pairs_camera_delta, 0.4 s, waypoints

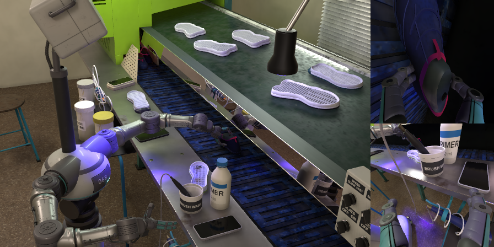R -78 314 1393, 55 1 84, 81 27 -53, 83, tips 0 -57 92, 8 56 93, -8 56 93. L 197 71 1952, 76 44 47, 53 -85 -6, 45, tips 0 27 95, 8 -30 97, -8 -28 97. Camera 1721, 1 -89 -45

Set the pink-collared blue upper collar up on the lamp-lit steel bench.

R: position x=+0 y=+0 z=+0 thumb thumb_x=+0 thumb_y=-1 thumb_z=+0 index index_x=+0 index_y=+0 index_z=+0 middle middle_x=+0 middle_y=+0 middle_z=+0 | L: position x=-1 y=-2 z=-2 rotation rx=+0.1 ry=+0.0 rz=+0.0 grip=-15 thumb thumb_x=+0 thumb_y=-37 thumb_z=-18 index index_x=+0 index_y=+39 index_z=-16 middle middle_x=+0 middle_y=+36 middle_z=-15
